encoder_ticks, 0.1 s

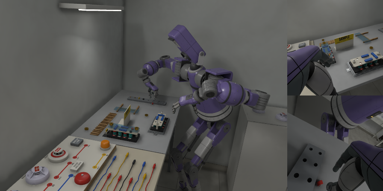R joints 120 103 -106 127 115 -89 -107, 216 -344 889, -1 -4 -100, -62 78 -2, 16, tips 15 25 124, 15 68 126, 6 43 74, -10 40 66. L joints 116 96 -73 115 129 -74 -13, 361 297 1063, -27 -32 -91, -76 64 0, 96, tips 15 12 123, 21 -106 124, 4 -106 125, -13 -107 122. Torso joints 397. Base. Camera 1111 1274 1582, -42 -84 -35, -90 43 5
3415,3222,837,3497,3351,1032,836,16,15,25,124,15,68,126,6,43,74,-10,40,66,3370,3138,1212,3355,3521,1210,1899,96,15,12,123,21,-106,124,4,-106,125,-13,-107,122,397,0,0,2048

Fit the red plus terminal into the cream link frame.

3389,3207,809,3468,3326,1027,720,16,15,26,124,14,69,126,6,43,74,-10,40,66,3369,3138,1212,3355,3521,1211,1898,96,15,12,123,21,-106,124,4,-106,125,-13,-107,122,397,0,0,2048
